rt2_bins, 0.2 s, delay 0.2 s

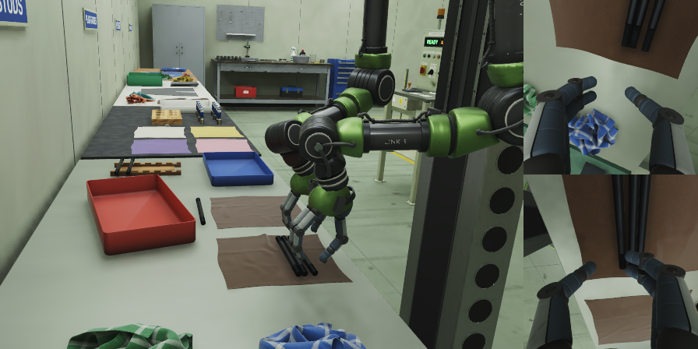R 268 -73 870, 6 0 -100, 100 0 6, 41, tips 0 -30 146, 12 28 147, -12 28 147. L 318 142 906, 28 3 -96, -96 -7 -29, 40, tips 0 29 146, 12 -28 147, -12 -28 147. Base. Camera 609 937 1316, -21 -93 -29, -98 21 4

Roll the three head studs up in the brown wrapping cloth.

0 124 123 127 128 129 128 172 128 128 128 128 128 128 128 128 128 117 121 122 126 136 125 172 128 128 128 128 128 128 128 128 128 128 128 128
